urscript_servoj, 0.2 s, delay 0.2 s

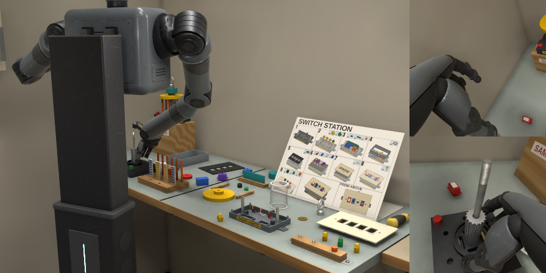R joints 50 -3 -89 50 39 -21 65, 488 242 50, -27 36 -89, 86 50 -6, 40, tips 16 9 124, 27 86 125, 6 44 64, -13 42 57. L joints 14 63 -1 129 38 -105 68, 512 384 440, 1 -1 -100, -78 -63 0, 52, tips 17 0 123, 28 -93 125, 6 -44 75, -13 -40 66. Torso joints 895. Base. Camera -1151 -834 581, 89 41 -21, 42 -91 -1
servoj([0.8661, -0.0437, -1.5545, 0.8738, 0.6887, -0.3671, 1.1390]) # right
rq_move(149) # right
set_thumb([0.016, 0.009, 0.124]) # right
set_index([0.027, 0.086, 0.125]) # right
set_middle([0.006, 0.044, 0.064]) # right
set_ring([-0.013, 0.042, 0.057]) # right
servoj([0.2371, 1.0941, -0.0198, 2.2443, 0.6647, -1.8390, 1.1906]) # left
rq_move(117) # left
set_thumb([0.017, 0.000, 0.123]) # left
set_index([0.028, -0.093, 0.125]) # left
set_middle([0.006, -0.044, 0.075]) # left
set_ring([-0.013, -0.040, 0.066]) # left
set_torso([0.895])
set_base([0.000, 0.000, 0.0000])

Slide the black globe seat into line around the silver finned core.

servoj([0.8758, -0.0324, -1.5795, 0.8897, 0.6757, -0.3623, 1.1802]) # right
rq_move(190) # right
set_thumb([0.018, 0.021, 0.123]) # right
set_index([0.026, 0.073, 0.124]) # right
set_middle([0.006, 0.045, 0.063]) # right
set_ring([-0.013, 0.041, 0.058]) # right
rq_move(116) # left
set_ring([-0.013, -0.041, 0.066]) # left
